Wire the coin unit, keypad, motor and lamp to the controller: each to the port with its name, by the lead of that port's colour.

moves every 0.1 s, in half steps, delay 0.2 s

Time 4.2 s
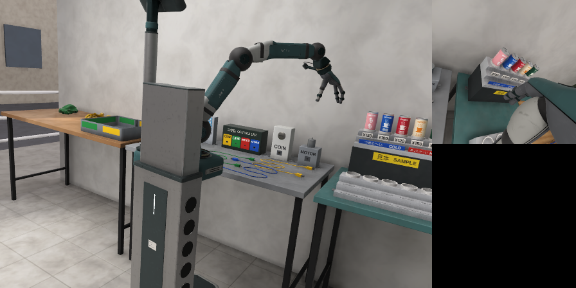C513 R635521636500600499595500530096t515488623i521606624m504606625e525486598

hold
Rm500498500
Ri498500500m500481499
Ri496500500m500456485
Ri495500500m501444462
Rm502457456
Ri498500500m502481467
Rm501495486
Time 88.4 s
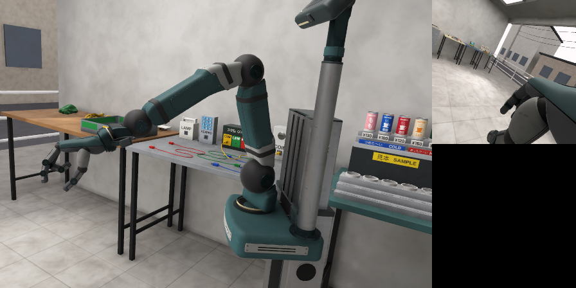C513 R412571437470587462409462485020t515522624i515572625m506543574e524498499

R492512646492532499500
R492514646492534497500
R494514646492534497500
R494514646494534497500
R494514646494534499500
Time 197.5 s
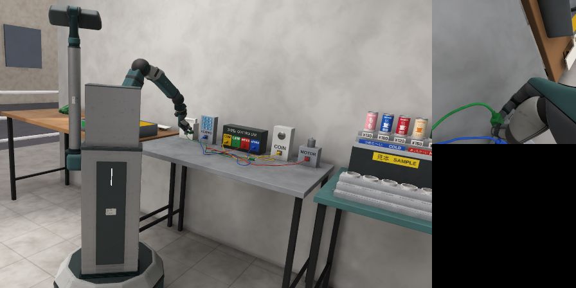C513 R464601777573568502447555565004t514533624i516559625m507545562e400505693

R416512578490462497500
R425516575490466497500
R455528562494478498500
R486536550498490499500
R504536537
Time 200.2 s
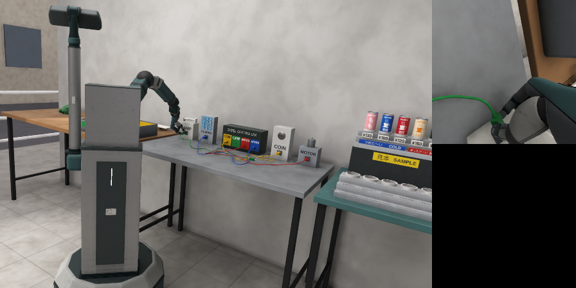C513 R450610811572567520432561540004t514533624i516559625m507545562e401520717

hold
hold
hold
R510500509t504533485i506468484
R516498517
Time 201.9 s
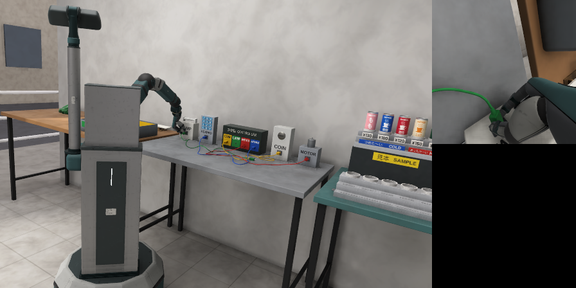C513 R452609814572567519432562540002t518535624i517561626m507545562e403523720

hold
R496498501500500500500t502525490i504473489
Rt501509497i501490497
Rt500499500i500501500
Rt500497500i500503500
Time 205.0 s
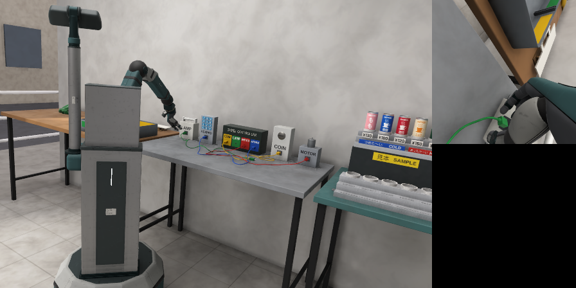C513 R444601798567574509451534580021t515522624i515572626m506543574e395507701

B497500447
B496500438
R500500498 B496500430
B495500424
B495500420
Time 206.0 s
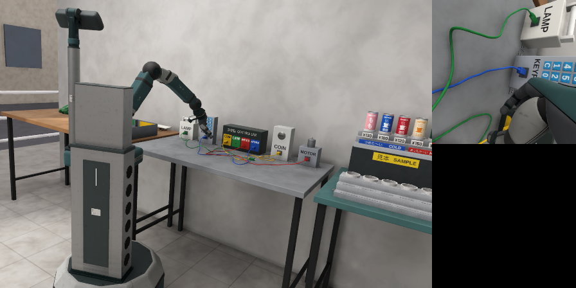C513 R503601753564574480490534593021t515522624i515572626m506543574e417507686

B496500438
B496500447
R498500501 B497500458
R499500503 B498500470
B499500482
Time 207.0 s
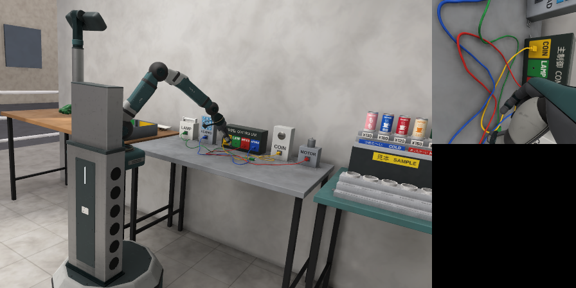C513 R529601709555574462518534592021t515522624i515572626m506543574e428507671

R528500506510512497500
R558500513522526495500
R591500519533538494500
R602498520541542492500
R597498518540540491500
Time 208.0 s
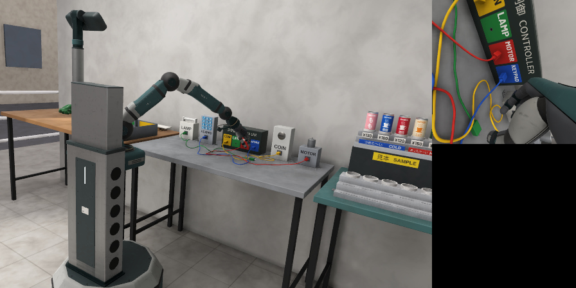C513 R555601715547583471553500585021t515522624i515572626m506543574e443519675

R500500500
hold
hold
hold
R509518495t500503500i500496500
R521540492500502500500t501513498i501486497m500500498
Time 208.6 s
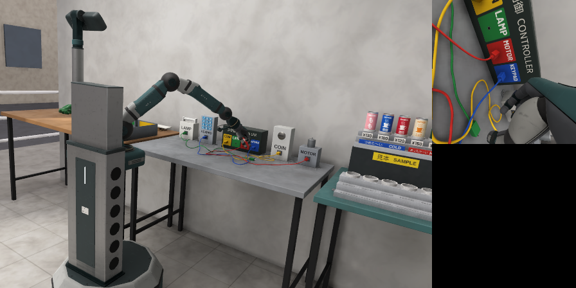C513 R555601715547583471554499584021t515522624i515572626m506543574e443519675

R529560487498502501500t501505499i501495499m500501500
R530568485498502501500t501516496i502484495m500500498
R525558487t499496501i499505501m500500501
R516542492m500500501
R508526494499500498500
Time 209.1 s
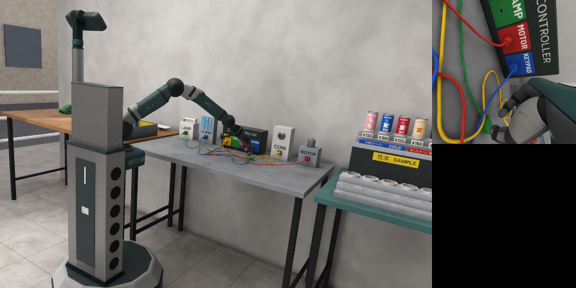C513 R561614712546583469555500583002t516534622i517559623m506544573e449525676

R504518495t500496501
R503512496500500500500
R502504499
hold
hold
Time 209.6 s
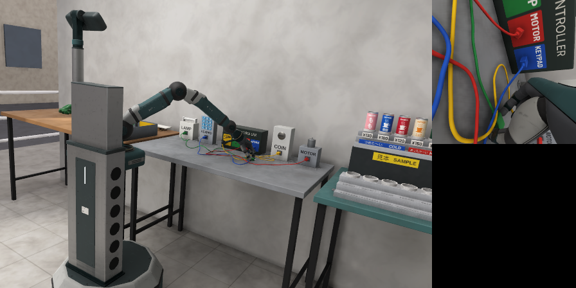C513 R563619711547583469556500583014t514526624i515567625m506544574e453530676

Rt501505500i500497500
hold
Ri500497500
Rt501505500i500496500
hold
Rt500504500i500496500
Rt501505500i501496500
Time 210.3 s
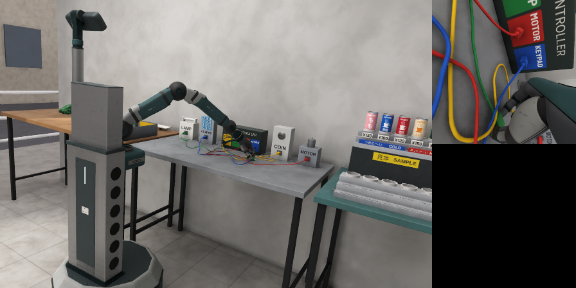C513 R563619711547583469556500583009t515530624i515565625m506544574e453530676

Rt501502500i500499500
Rt502511497i502490497m500500499
Rt503521492i504480492m500500497
Rt504528488i505473488
Rm500500497
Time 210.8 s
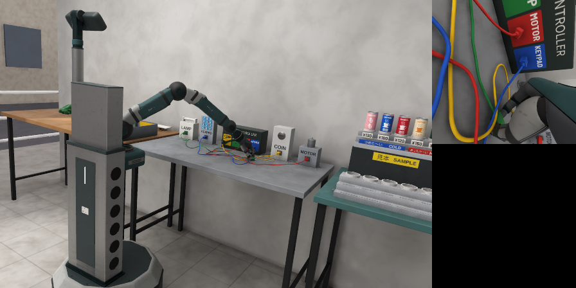C513 R563619711547583469556500583004t515533625i516562625m506544574e453530676

R498500501i504473488m500500497
R500496500m500500497
R505492497t503520492i504479492m500500497
R510488493t501512496i502487496m500500497
R517484489499502498500t501511496m500500497
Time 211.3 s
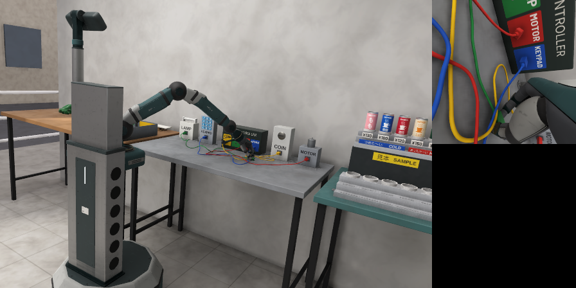C513 R563619711547583469556500583003t515535624i515561625m506544569e453529676

R523480484497502499500m500500497
R525476483m500500497
R523468484
R521462485497502499500
R520458483t502513496i502488496m500501499
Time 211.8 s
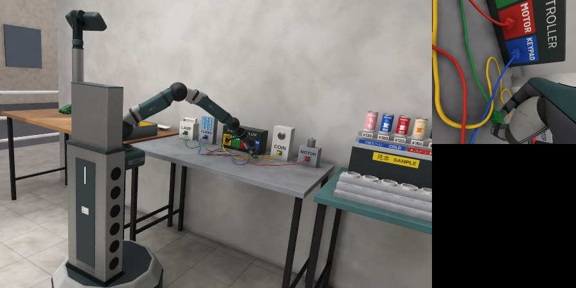C513 R568614708546582467557501582004t515534624i515561625m506544564e454530675

R517462485
R514466488
R510476493499500498500
hold
R500498500500500500500
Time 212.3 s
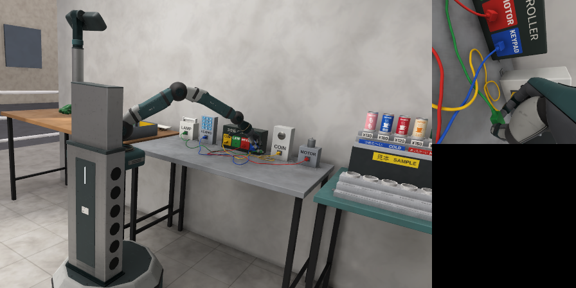C513 R572604704547581465557502582004t515534624i515561625m506545563e454530673

hold
R500500500
R493494504496494500500
R479484508485484501500
R465472516474474502500
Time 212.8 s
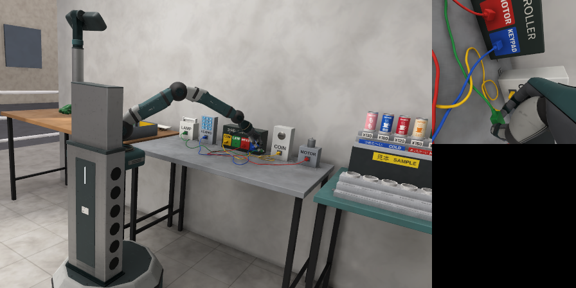C513 R572604704547581465557502582004t515534624i515561625m506545563e454530673

R455466521468464503500
R448464526463458503500
R446470530463454503500t501512497i502487496
R444478535463454503500t501515495i503484494
R447490541466454504500t501514496i503486495
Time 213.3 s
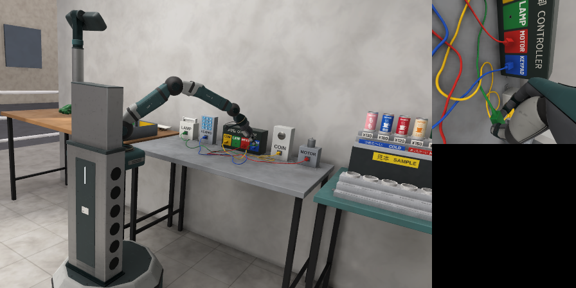C513 R562596709557572460532525591004t515534624i515561625m506545563e448523674

R447502545470454502500t501512496i502487496
R447512550471454501500
R446518552471454501500
R447520554471452501500
R449518553473452500500
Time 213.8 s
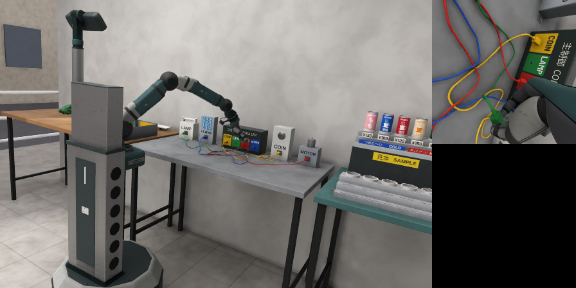C513 R551595719570563466498550587004t515534624i516561625m506545563e441518678

R447518554473452500500
R447520554476452501500
R447522554476452501500
R450522552478452500500t501515495i503484494
R454522555478452500500t501518494i503482493
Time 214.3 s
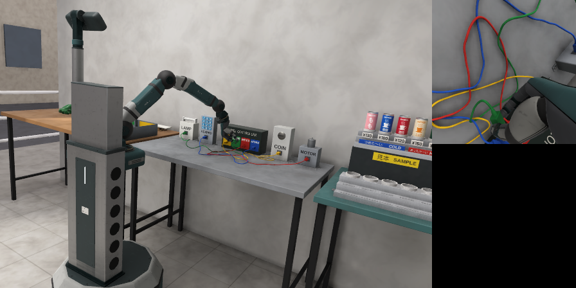C513 R538599733581556485465568564004t515534624i515561625m506545563e437517683

R466530553482460500500t502521493i504479492
R489538548489474501500t503524491i504477490
R506540538496488500500t504526490i504475489
R510534529t505526489i501473487
R507522519502498499500t507519493i499479491m500500499
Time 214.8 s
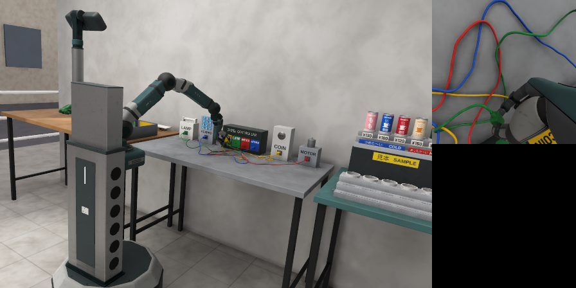C513 R529608748583556506446577534002t513535624i521561625m506545563e436519689

Rt507512496i500487495
Rt507511497i499488496
Rt504513496
hold
hold
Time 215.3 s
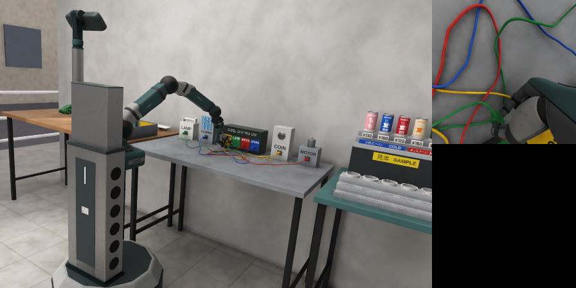C513 R530612751583555507446577533004t515533624i516561625m506545562e439524692

R511496512
R519494524501500502500
R523494531499500503500
R522492529
R518494522
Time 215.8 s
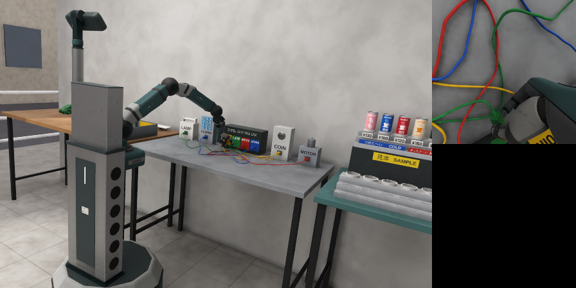C513 R533611754583556507446577534004t515534624i515561625m506545562e440526693

R513498516
hold
hold
R498500501
hold
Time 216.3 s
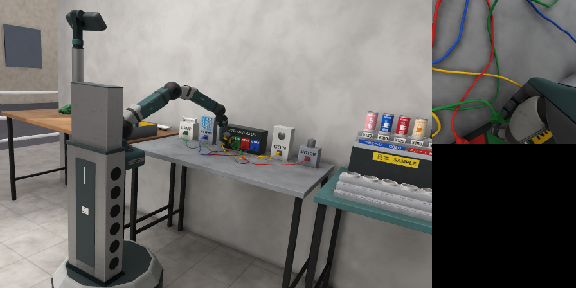C513 R536610759582556507445577533004t515534624i515561625m506545562e443531696

hold
R501500502500502500500
R502500504
R504500507
R504500507
R506500508500500500500
R505500509t501515495i502486495m500500501
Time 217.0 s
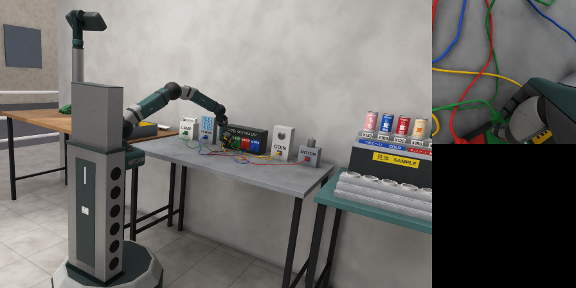C513 R536610759582556507445576534004t515534624i515561625m506545562e443532697

Rt502518494i503483494
Rt502520493i503481493
Rt502523491i504478491
Rt503526490i505476490
R505502504t504530487i506471487
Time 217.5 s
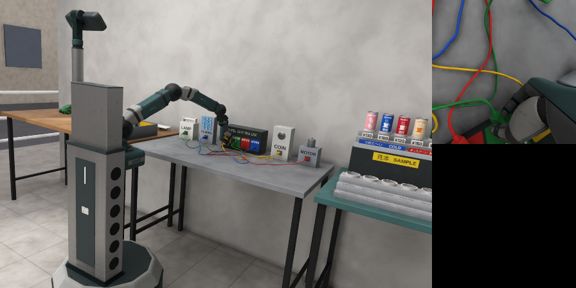C513 R537610760582557507445576534004t515534624i515561625m506544562e444533698

R511500512t504532485i506470485
R517500520i506469485
R515500517t503532485
R513502512
hold
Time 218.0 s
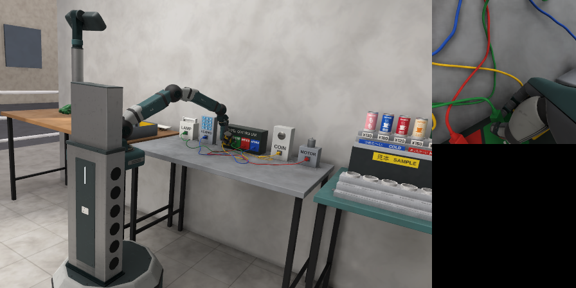C513 R537610762582557507444576534003t517535624i516561625m506544562e445535699

hold
R505500504
R504500503
R500500500
R497500499
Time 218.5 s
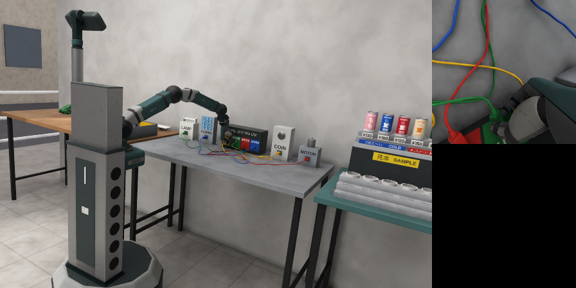C513 R538610762582557507444576534003t518535624i517561625m507545562e445536699

R497500499
hold
hold
R503500505500500500500
R506500508
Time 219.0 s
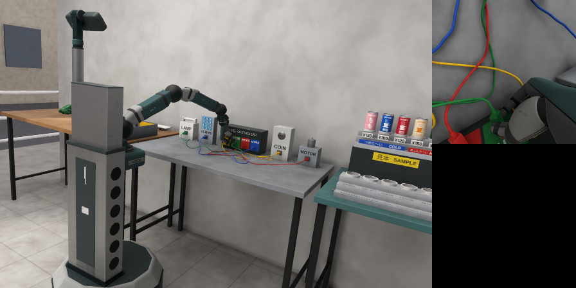C513 R538610762582557507445576534003t516535624i517561625m507545562e444535699

R509498513
R511498517
hold
hold
hold
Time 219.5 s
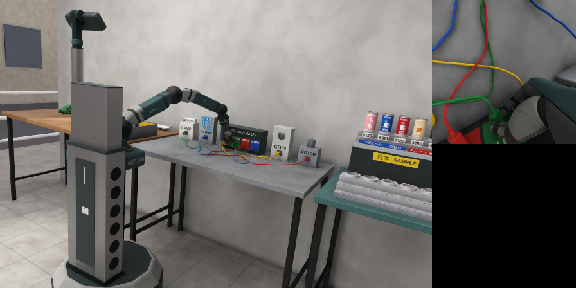C513 R538610763581558506444576534003t519535624i517561625m506545563e445537699

R506500508
R502500504t500524490i503476490
R501500502t500509497i501491497
R501500502500500500500t500499500i500501500
Rt501497500i501503500
R501500502t500496500i500504500
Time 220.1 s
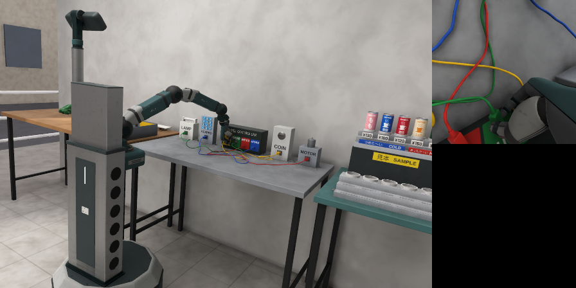C513 R538610763582557506444576534003t518535624i516561625m507545562e445536699

R495502489500502500500
R488502477i500502500
R485504467500504500500i500499500
R486504469
R492502479t499498500m500499503
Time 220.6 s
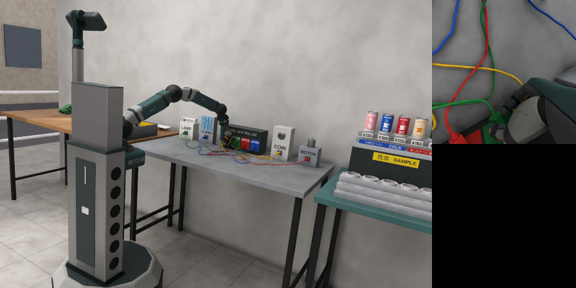C513 R537610761581558506444576534010t519530624i517566625m507545562e444534698

Rt498498500i499500500m500499506
Rt497499500
Rm500500506
Rt498500500i499501500m500500502
Rm500500502
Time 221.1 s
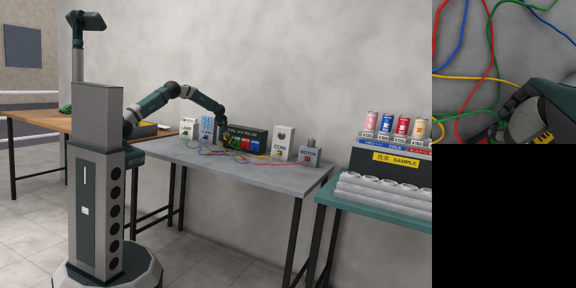C513 R535610757582558505445576535011t517528624i516565625m507544568e442530696

R501500502t499504500i500496500m500500504
hold
Rt500504500i500495500
Rt500504500i500495500
Rt500504500
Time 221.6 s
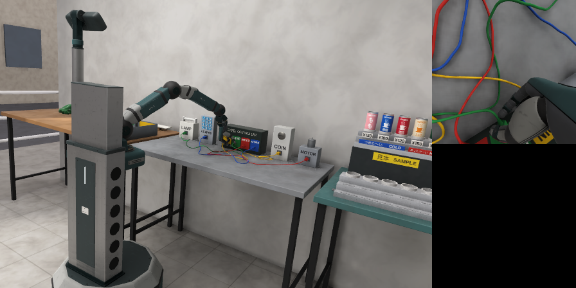C513 R535610757582558505445576535007t515531624i516563625m507543573e443530696

Rt500499500i500499500
Rt500504499i501494498m500500499
Rt500502500i500499500m499500500
Rt500506498i501494498m500500499
Rt501511496i502489496m500500497
hold
